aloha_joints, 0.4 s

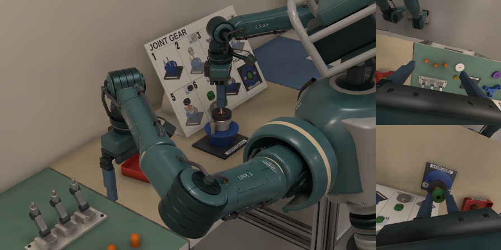R joints 106 33 -100 93 -76 89 -152, 483 -136 146, -1 0 -100, -51 86 0, 29. L joints 23 110 1 120 119 -102 29, 291 395 252, 0 0 -100, 0 100 0, 110. Torso joints 361. Base. Camera -476 1090 964, 58 -65 -50, -76 -65 -4
[0.408, 1.912, 0.014, 2.092, 2.071, -1.774, 0.505, 1.00, 1.852, 0.575, -1.745, 1.622, -1.331, 1.547, -2.659, 0.27, 0.361, 0.000, 0.000, 0.000]

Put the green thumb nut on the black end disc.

[0.408, 1.912, 0.015, 2.092, 2.071, -1.774, 0.505, 1.00, 1.843, 0.575, -1.750, 1.620, -1.343, 1.537, -2.666, 0.00, 0.361, 0.000, 0.000, 0.000]
